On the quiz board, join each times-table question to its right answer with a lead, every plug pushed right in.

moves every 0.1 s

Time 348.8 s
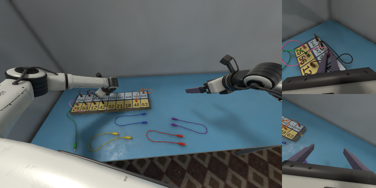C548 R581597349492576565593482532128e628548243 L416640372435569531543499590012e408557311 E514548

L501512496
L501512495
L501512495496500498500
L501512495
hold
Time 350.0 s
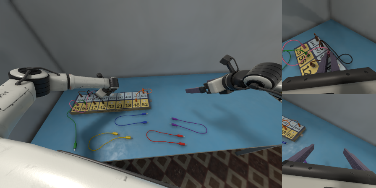C548 R581597349492576565593482532128e628548243 L416640372434569531543501590012e409557311 E514548

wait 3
L500513497
L500514497
hold
hold
L500507498498500498500
L500501500500500500510
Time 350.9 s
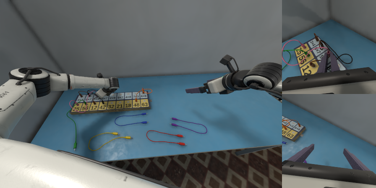C548 R581597349492576565593482532128e628548243 L416640372434568530542501591012e409557311 E514548

L500500500500500500505
hold
hold
hold
hold
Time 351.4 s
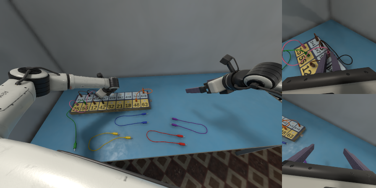C548 R581597349492576565593482532128e629548243 L416640371434568531543501591017e409557311 E514548

L500499500
L499495501
L498493501
L498495501
hold
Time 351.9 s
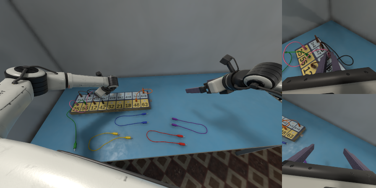C548 R581597349492576565593482532128e629548243 L416638372434568530542501591017e408556311 E514548

hold
L501500500500500500483
hold
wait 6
L500503498499500499500
L501506497499501497500
